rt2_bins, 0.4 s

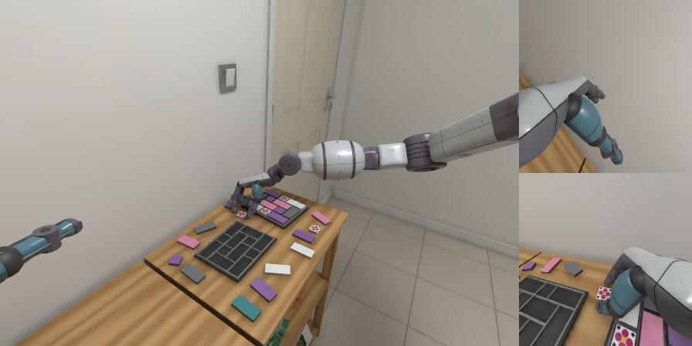R 758 -380 20, 12 55 -83, 98 -22 0, 25, tips 22 27 153, 22 89 155, 8 54 93. L 814 227 384, 36 -93 -9, -93 -37 8, 119, tips 21 13 152, 30 -130 154, 6 -130 154. Camera 455 361 596, 27 -85 -46, -95 -31 2

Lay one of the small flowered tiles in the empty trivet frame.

0 128 128 128 128 128 128 226 128 134 129 129 121 128 128 128 128 128 128 128 128 128 128 0 128 128 128 128 128 128 128 128 128
